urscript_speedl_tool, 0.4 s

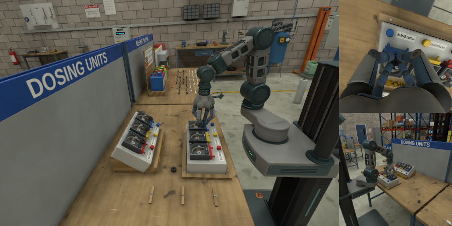R 162 484 814, 0 100 0, -56 0 -83, 18, tips 0 -16 157, 17 0 157, 0 21 157, -21 0 157. Base. Camera 612, -2 46 89, 100 5 0

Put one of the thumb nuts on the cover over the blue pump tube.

speedl(in_tool([0.004, 0.006, -0.001, 0.01, 0.00, 2.13]), a=5)
rq_move(249)
set_thumb([0.000, -0.003, 0.000])
set_index([0.002, 0.000, 0.002])
set_middle([0.000, 0.005, 0.001])
set_ring([-0.003, 0.000, 0.003])
set_base([0.000, 0.000, 0.000])
